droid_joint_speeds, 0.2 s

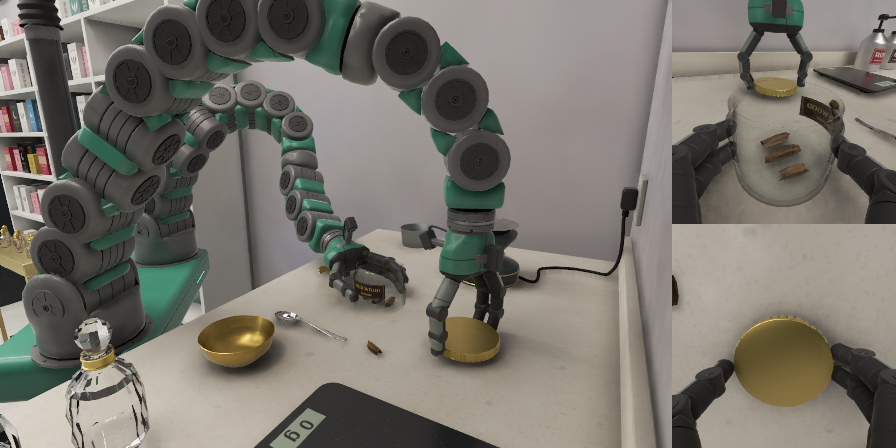R joints 16 13 2 18 -3 23 -48, 638 -405 27, 0 0 -100, 86 52 0, 91, tips 0 -56 145, 12 51 146, -12 51 147. L joints -28 12 24 33 116 14 -107, 549 -240 25, 36 -90 -24, -93 -37 0, 85, tips 0 51 146, 12 -51 147, -12 -50 147. Camera 411 -890 317, 10 96 -25, 99 -11 -3

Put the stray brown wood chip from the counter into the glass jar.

[-0.01, -0.02, 0.00, -0.04, 0.00, 0.08, 0.00, 0.18, 0.000, -0.029, 0.000, 0.000, 0.038, 0.000, 0.000, 0.038, 0.000, 0.00, 0.00, 0.00, 0.00, 0.00, 0.00, 0.00, 0.44, 0.000, 0.000, 0.000, 0.000, 0.000, 0.000, 0.000, 0.000, 0.000]
